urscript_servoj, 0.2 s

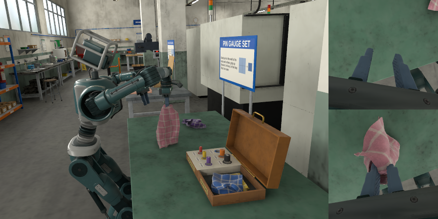R joints 117 17 -103 93 -65 85 -96, 435 -22 249, 0 0 -100, -22 -97 -1, 13. L joints 107 83 -90 139 -83 86 -153, 328 270 213, 22 -12 -97, -51 -86 -1, 36. Torso joints 368. Base. Camera 225 -1511 634, 12 96 -26, 99 -14 -5
servoj([2.0349, 0.2995, -1.7901, 1.6161, -1.1330, 1.4805, -1.6671]) # right
rq_move(225) # right
servoj([1.8686, 1.4455, -1.5680, 2.4263, -1.4426, 1.5090, -2.6785]) # left
rq_move(172) # left
set_torso([0.368])
set_base([0.000, 0.000, 0.0000])

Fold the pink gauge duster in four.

servoj([2.0239, 0.3347, -1.8039, 1.7023, -1.1649, 1.4369, -1.6223]) # right
rq_move(240) # right
